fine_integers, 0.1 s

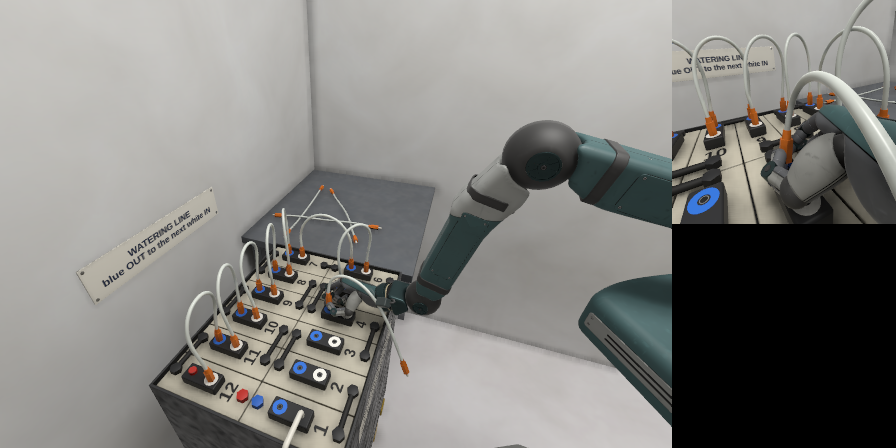R 368 593 882, -11 78 -62, 93 30 21, 0, tips 29 43 101, 18 60 109, 7 45 63. Base. Camera -174 637 1479, 83 -11 -54, -13 -99 -1
36792,59324,88202,-13164,-20046,-8759,0,2868,4320,10069,1783,6041,10901,651,4472,6252,0,0,0

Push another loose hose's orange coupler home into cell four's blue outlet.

36490,59110,88130,-12697,-21237,-9039,0,2545,5765,9176,2389,3518,9175,648,4470,6262,0,0,0
